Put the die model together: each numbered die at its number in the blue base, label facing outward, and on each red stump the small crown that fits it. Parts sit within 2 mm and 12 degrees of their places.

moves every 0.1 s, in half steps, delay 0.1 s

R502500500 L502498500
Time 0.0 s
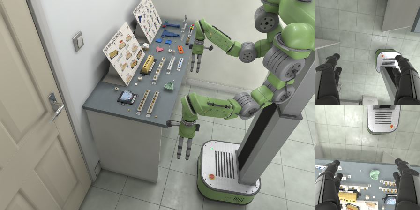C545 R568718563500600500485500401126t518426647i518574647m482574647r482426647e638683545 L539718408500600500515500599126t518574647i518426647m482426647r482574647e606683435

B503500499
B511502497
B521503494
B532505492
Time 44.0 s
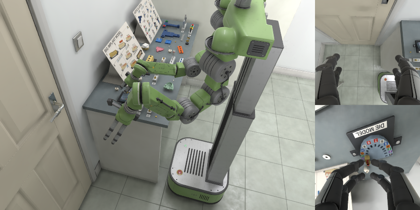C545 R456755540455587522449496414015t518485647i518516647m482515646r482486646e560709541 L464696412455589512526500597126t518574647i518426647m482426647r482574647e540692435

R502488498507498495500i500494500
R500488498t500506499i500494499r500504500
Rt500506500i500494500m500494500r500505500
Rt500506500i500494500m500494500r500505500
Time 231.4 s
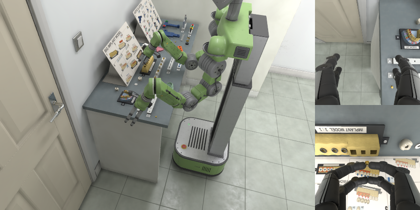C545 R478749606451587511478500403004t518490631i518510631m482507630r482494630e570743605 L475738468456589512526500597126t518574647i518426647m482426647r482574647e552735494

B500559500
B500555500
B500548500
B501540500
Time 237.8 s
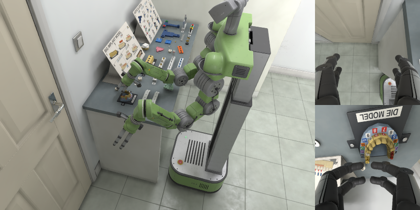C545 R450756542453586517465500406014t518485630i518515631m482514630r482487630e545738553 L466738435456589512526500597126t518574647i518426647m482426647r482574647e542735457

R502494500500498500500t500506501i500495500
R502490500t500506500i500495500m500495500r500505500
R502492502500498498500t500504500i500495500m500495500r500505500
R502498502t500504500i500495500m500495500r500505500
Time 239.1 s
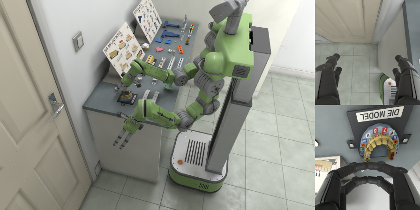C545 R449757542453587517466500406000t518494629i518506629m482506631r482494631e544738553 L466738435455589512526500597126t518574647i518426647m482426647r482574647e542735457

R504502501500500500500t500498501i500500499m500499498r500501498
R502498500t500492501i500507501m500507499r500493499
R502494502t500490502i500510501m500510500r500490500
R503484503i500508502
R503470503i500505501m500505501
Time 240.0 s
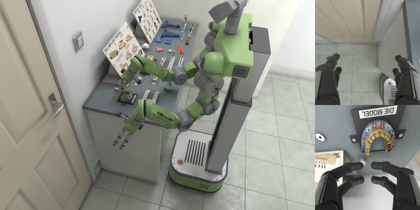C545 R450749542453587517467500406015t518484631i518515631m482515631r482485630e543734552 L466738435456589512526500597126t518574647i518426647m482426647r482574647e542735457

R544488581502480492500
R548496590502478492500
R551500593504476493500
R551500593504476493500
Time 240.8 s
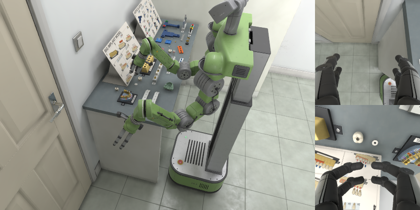C545 R468746576457590506496505400016t518484631i518516631m482515631r482484630e554738571 L466738434456589512526500597126t518574647i518426647m482426647r482574647e542735457

R551500593504476493500
R551502593504476493500
R551502593504476493500
R551500593504476493500
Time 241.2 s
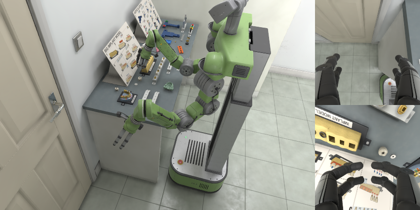C545 R478746595462592500514506401016t518484631i518516631m482515631r482484630e560736579 L466738435456589512526500597126t518574647i518426647m482426647r482574647e542735457

R551500593504478491500
R552500591504478491500
R552500591504476493500
R553500594504476493500
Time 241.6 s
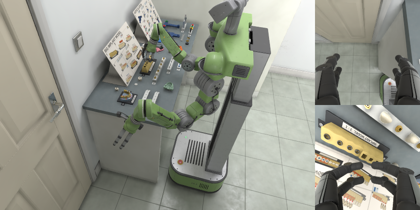C545 R488746614467594496530507405016t518484631i518516631m482515631r482484630e565732587 L466738435456589512526500597126t518574647i518426647m482426647r482574647e542735457

R553500594504476493500
R554500592504476493500
R554500592504476493500
R554502592504476493500
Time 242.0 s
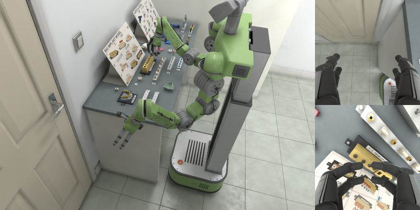C545 R499747633473596492547506412016t518484631i518516631m482515631r482484630e567725594 L466738435456589512526500597126t518574647i518426647m482426647r482574647e542735457

R551500593504476493500
R551500593504478493500
R554500592504478493500
R554500592504476493500
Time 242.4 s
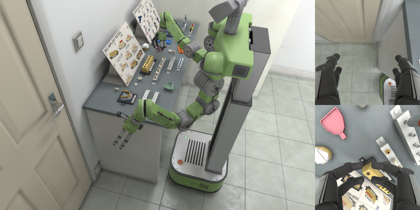C545 R509747652479597490561505421016t518484631i518516631m482515631r482484630e568716604 L466738435456589512526500597126t518574647i518426647m482426647r482574647e542735457

R554498592506476493500
R553500594506476493500
R554500592506476493500
R552502589504478493500
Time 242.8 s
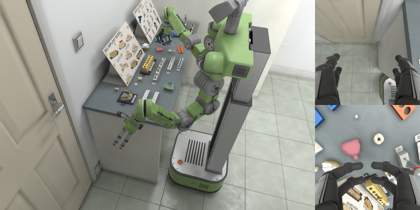C545 R522748673487598488575502434016t518484631i518516631m482515631r482484630e568706619 L466738435455589512526500597126t518574647i518426647m482426647r482574647e542735457

R548512580504480493500
R540526568505484495500e500502547
R526544542505488497500
R512554519
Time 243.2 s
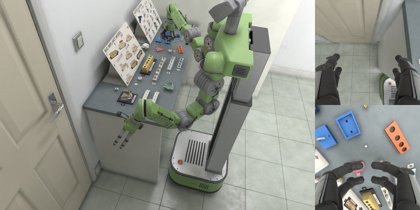C545 R530750688492599488583500444016t518484631i518516631m482515631r482484630e568703627 L466738435455589512526500597126t518574647i518426647m482426647r482574647e542735457

R503552505
R500546498
R498532498
R500520498
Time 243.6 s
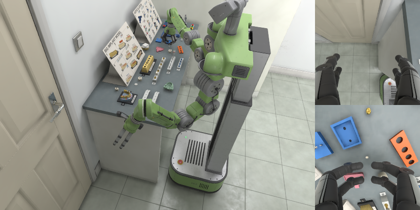C545 R532761691494599489584500446016t518484631i518516631m482515631r482484630e569710629 L466738435456589512526500597126t518574647i518426647m482426647r482574647e542735457

R500510498
hold
R500498498
hold
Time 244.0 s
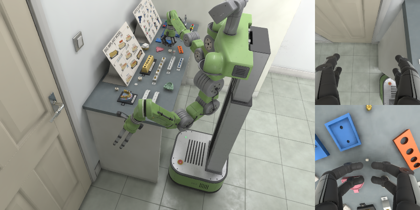C545 R531764691493599489584500446016t518484631i518516631m482515631r482484630e569712628 L466738435456589512526500597126t518574647i518426647m482426647r482574647e542735457

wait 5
R501498496
hold
hold
hold
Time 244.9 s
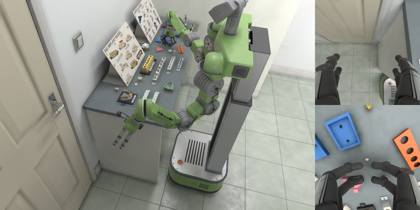C545 R531764690493599490584500446016t518484631i518516631m482515631r482484630e569712628 L466738435456589512526500597126t518574647i518426647m482426647r482574647e542735457

R500508498500502500500
R500520498500504500500
R500524498
R502522498
R502516498
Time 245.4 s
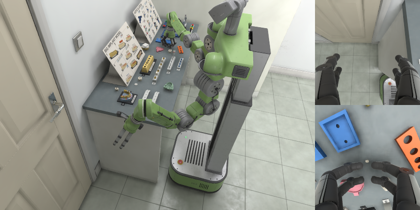C545 R531767690493599489583500445016t518484631i518516631m482515631r482484630e569714628 L466738435456589512526500597126t518574647i518426647m482426647r482574647e542735457

R500512498
R500506498
hold
hold
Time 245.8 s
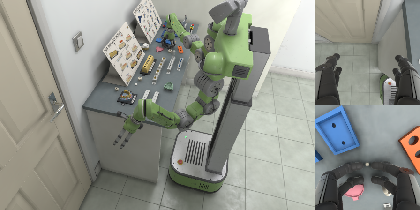C545 R531770690493599490583500445015t518484630i518515630m482515631r482484630e569716628 L466738435456589512526500597126t518574647i518426647m482426647r482574647e542735457

R502502498
hold
hold
R502496498t500500501
R502492498
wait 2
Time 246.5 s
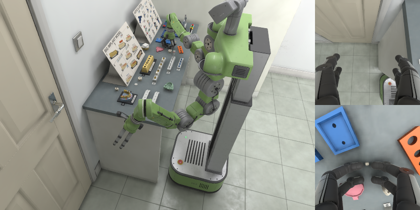C545 R531769690493599490583500445015t518484631i518516630m482515631r482484630e569716628 L466738435456589512526500597126t518574647i518426647m482426647r482574647e542735457

hold
Rt500503499i500497500m500497500r500503500
Rt500505499i500495500m500495500r500505500
Rm500495500
Rt500504500i500495500m500495500r500505500
Rt500503500i500495500m500495500r500505500
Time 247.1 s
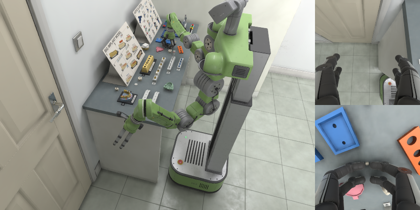C545 R531769690493599490583500445007t518488630i518512630m482512631r482488631e569715628 L466738435456589512526500597126t518574647i518426647m482426647r482574647e542735457

Rt500503500i500495500m500495500r500505500
Rt500499500i500499500m500495500r500505500
Rt500500499i500498498m500499499r500501499
Rt500503498i500495496m500496497r500504497
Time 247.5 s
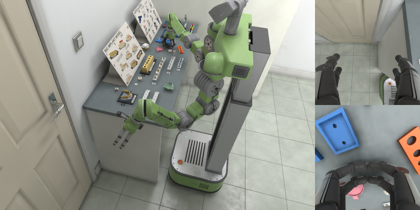C545 R531769690493599490583500445003t518490631i518509631m482507631r482493631e569715628 L466738435456589512526500597126t518574647i518426647m482426647r482574647e542735457

hold
Rt500505498i500494497m500495497r500505497
Ri500493497m500494497r500506497
Rt500506497i500492496m500494496
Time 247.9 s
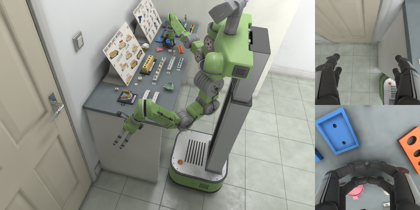C545 R531769690493599490583500445003t518490631i518509630m482506630r482494630e569715628 L466738435456589512526500597126t518574647i518426647m482426647r482574647e542735457

R502492498i500490495m500493496r500507496
R502482498
R502470498
R500460500
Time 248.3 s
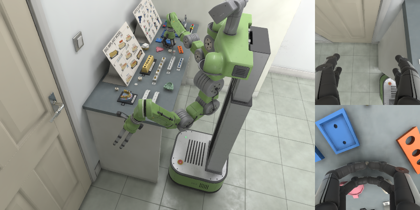C545 R531768690493599489583500445002t518490631i518509631m482506630r482494630e569715628 L466738435456589512526500597126t518574647i518426647m482426647r482574647e542735457

R500450500
R499442496
R494440482500504500500
R483448464500506500500
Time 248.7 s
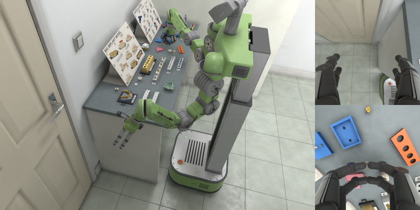C545 R531759690493599490583500445002t518490631i518509631m482506630r482494630e568709628 L466738435456589512526500597126t518574647i518426647m482426647r482574647e542735457

R471466438500510500500
R461484418500514500500
R453496406498516500500
R452498403498516500500
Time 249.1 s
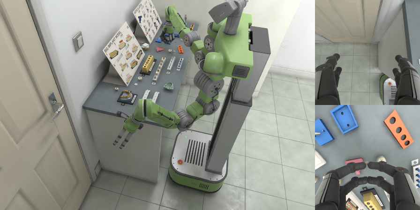C545 R526751679492599491579501439002t518490631i518509631m482506630r482494630e568708620 L466738435456589512526500597126t518574647i518426647m482426647r482574647e542735457

R450498401498516500500e493512439
R450500401498518500500
R450500401498518500500
R452502401498516500500
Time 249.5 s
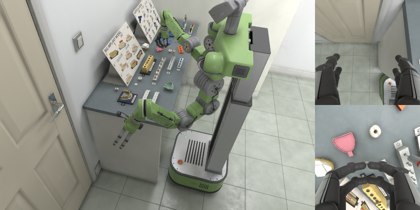C545 R515751660491599492571500430002t518490631i518509631m482506630r482494630e567712607 L466738435456589512526500597126t518574647i518426647m482426647r482574647e542735457

R452498401498516500500
R452498403498516500500
R452500403500516500500
R452500403500516502500
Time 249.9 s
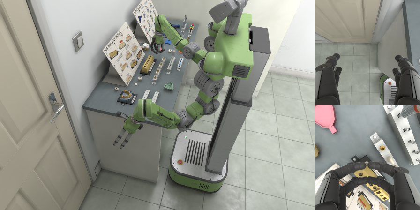C545 R505751639491599493562500422002t518490631i518509631m482506630r482494630e565716597 L466738435456589512526500597126t518574647i518426647m482426647r482574647e542735457

R452500403498516502500
R452498403498518500500
R452498403498518500500
R453500404498516500500e481508467
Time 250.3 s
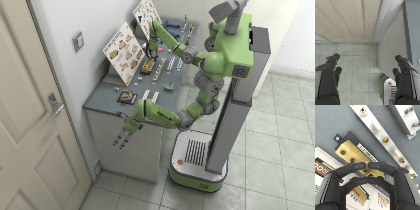C545 R495751620490599494553500415002t518490631i518509631m482506630r482494630e562720589 L466738435456589512526500597126t518574647i518426647m482426647r482574647e542735457

R453500404500516502500e481502467
R453500404500516502500e479498467
R453498404500516502500e474498468
R453498406498516500500e470494467
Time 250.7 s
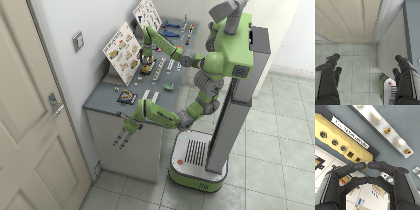C545 R485751599489599495542500409002t518490631i518509631m482506630r482494630e558721582 L466738435456589512526500597126t518574647i518426647m482426647r482574647e542735457

R453498404498518502500e468488466
R453498406500518502500e467488464
R453498404500516502500e465492464
R453498404500516502500e459496462
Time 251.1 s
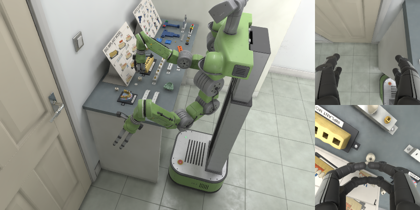C545 R474751580489599497531500405002t518490631i518509631m482506630r482494630e552719574 L466738435456589512526500597126t518574647i518426647m482426647r482574647e542735457

R453498406498518502500
R453498408500518502500
R456498411500516502500
R459498415500514502500
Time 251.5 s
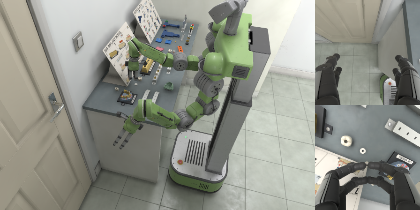C545 R464751560489599498519500402002t518490631i518509631m482506630r482494630e543718566 L466738435455589512526500597126t518574647i518426647m482426647r482574647e542735457

R461498424498514502500
R464498429498514502500
R469498438500512502500
R473498445500510502500
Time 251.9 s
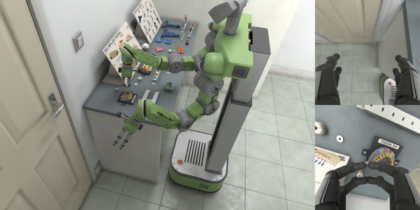C545 R456751543489599499509500400002t518490631i518509631m482506630r482494630e535715558 L466738435456589512526500597126t518574647i518426647m482426647r482574647e542735457

R478502452500508502500
R482504459498508502500
R489512475
R494520489
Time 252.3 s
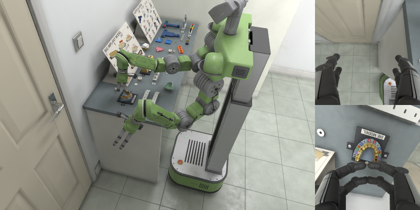C545 R451752532489599500502500400002t518490631i518509631m482506630r482494630e529712552 L466738434456589512526500597126t518574647i518426647m482426647r482574647e542735457

R500522498500500502500
R502514502
R503506503
hold
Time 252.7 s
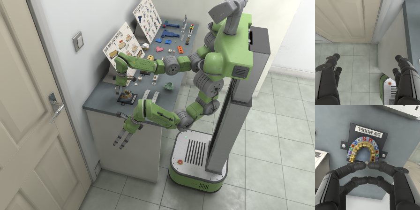C545 R450756530488599500501500400002t518490631i518509631m482506630r482494630e529714551 L466738435456589512526500597126t518574647i518426647m482426647r482574647e542735457

hold
R502500500
hold
hold
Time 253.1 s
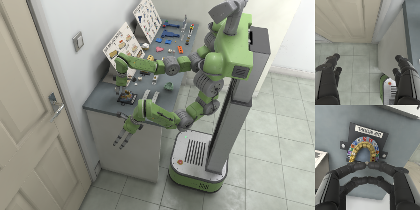C545 R450756530488599500501500400002t518490631i518509631m482506630r482494630e529715551 L466738435456589512526500597126t518574647i518426647m482426647r482574647e542735457

hold
hold
R503498503
R505498505
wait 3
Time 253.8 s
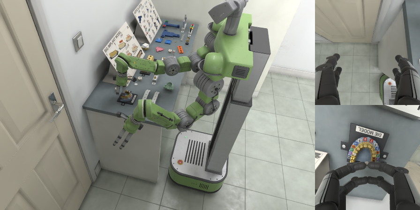C545 R450756531488599500501500400002t518490631i518509631m482506630r482494630e529715551 L466738435456589512526500597126t518574647i518426647m482426647r482574647e542735457

R506498493500502502500
R507498485502504502500
R510500484502506502500
R507502485500506502500
R506506491
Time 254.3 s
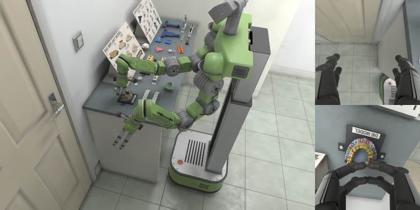C545 R451756528487599501499501400002t518490631i518509631m482506630r482494630e530716550 L466738435456589512526500597126t518574647i518426647m482426647r482574647e542735457

R505508495
R504508499
R502506500
R502506502
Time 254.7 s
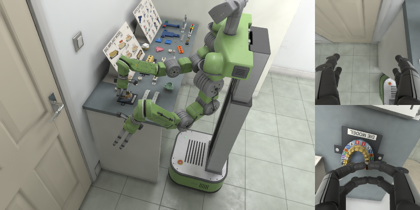C545 R451758527486599500498500400002t518490631i518509631m482506630r482494630e531717549 L466738435456589512526500597126t518574647i518426647m482426647r482574647e542735457

R503506503
R503508503
hold
hold
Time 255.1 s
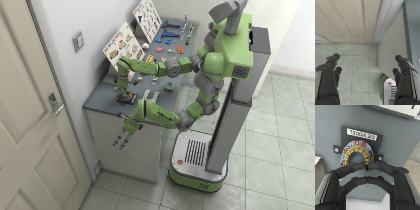C545 R451759527486599500498500400002t518490631i518509631m482506630r482494630e531718549 L466738435456589512526500597126t518574647i518426647m482426647r482574647e542735457

hold
Rt500505497i500493497m500495497r500505497
R503498503t500502499i500498499m500498499r500502499
R502492502500498500500t500499500i500501500m500501500r500499500
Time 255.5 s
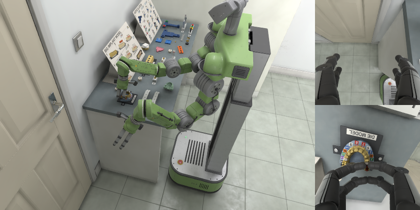C545 R451759527486599500498500400002t518490631i518509631m482506630r482494630e531718549 L466738435456589512526500597126t518574647i518426647m482426647r482574647e542735457

R502488502500496498500t500498500
Rt500497500i500502500m500502500r500498500
R502496500500498500500t500495500i500505500m500506500r500494500
Ri500506499m500508500r500493500
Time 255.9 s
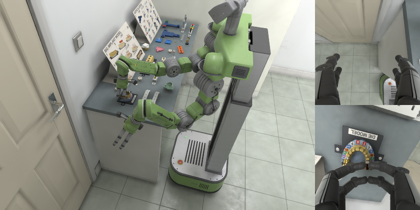C545 R451758527487599500499500400005t518489631i518510631m482507630r482492630e530717549 L466738435456589512526500597126t518574647i518426647m482426647r482574647e542735457

hold
Ri500503500r500496501
hold
R504494501500498500500t500507500i500495501m500496501r500504501
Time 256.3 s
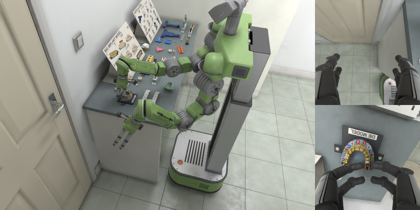C545 R451758527487599500500500400014t518485631i518515630m482515630r482486630e530717549 L466738435456589512526500597126t518574647i518426647m482426647r482574647e542735457

R503492503t500507500i500495500r500505500
R502492502500498498500i500495500r500505500
R502496502t500504500i500494500m500495500r500506500
R502502500t500503500i500495500m500494500r500505500
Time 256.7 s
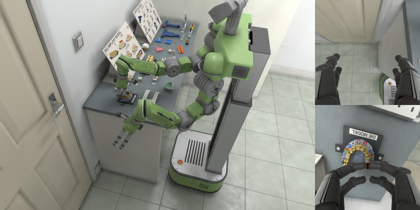C545 R451757527488599500501500400004t518491631i518511631m482511631r482489631e530716549 L466738435456589512526500597126t518574647i518426647m482426647r482574647e542735457

R504508501t500504500i500494500r500505500
R504510501t500500499i500498499m500498499r500502499
R504512501t500503498i500494497m500495497r500505497
R503514503r500506497
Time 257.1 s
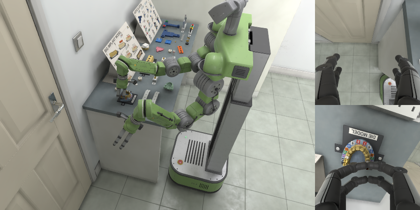C545 R451758527488599500501500400000t518494631i518507631m482507631r482493631e530716549 L466738435456589512526500597126t518574647i518426647m482426647r482574647e542735457

R502512502t500505497i500492495m500492495r500508495
R502512502t500505498i500491496m500491495r500509495
Rt500505498
hold
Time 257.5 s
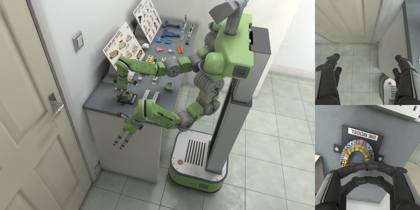C545 R451759527488599500501500400000t518494629i518506629m482506630r482495630e530716549 L466738435455589512526500597126t518574647i518426647m482426647r482574647e542735457

hold
R503506503t500504499i500493497m500493496r500507496
R503500503t500498500i500500499m500500498r500500498
R503498503t500492501i500507501m500507500r500493500
R502492502500500502500t500490501i500510501m500509500r500490500
